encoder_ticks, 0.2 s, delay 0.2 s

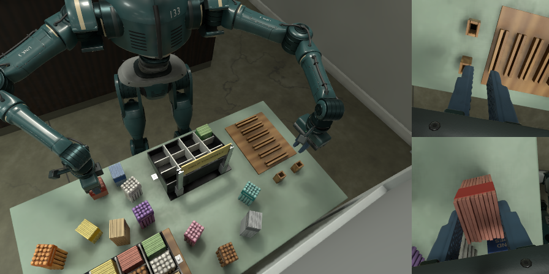R joints 73 59 -95 98 -102 71 -59, 444 -311 81, 0 0 -100, -98 -19 0, 41. L joints 90 50 -93 65 92 -87 -63, 559 400 221, 0 0 -100, -98 -21 0, 18. Torso joints 488. Base. Camera 865 -137 957, -49 26 -83, 32 94 10
2874,2719,965,3164,885,2861,1374,41,3076,2621,987,2785,3089,1055,1327,18,488,0,0,2048

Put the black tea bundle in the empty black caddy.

2905,2727,955,3177,902,2876,1375,36,3075,2621,987,2785,3089,1056,1327,18,488,0,0,2048
